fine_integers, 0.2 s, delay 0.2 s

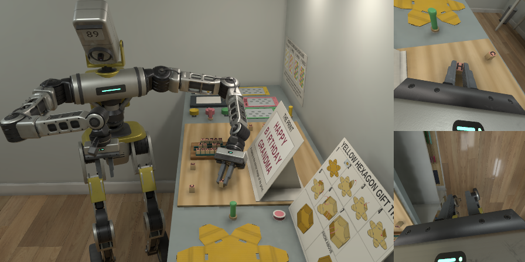R 445 -79 106, 0 0 -100, -15 -99 0, 28. L 533 316 39, 58 -58 -57, -71 -71 0, 15. Base. Camera 1612 -113 790, -86 27 -43, 31 95 -3
44481,-7861,10555,-31313,2325,-56,2827,53318,31638,3885,23200,-9601,12155,1529,0,0,0

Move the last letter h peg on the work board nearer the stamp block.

44471,-7865,10555,-31309,2328,-48,2827,53227,31712,2944,23214,-9595,12176,1046,-7,-2,-1
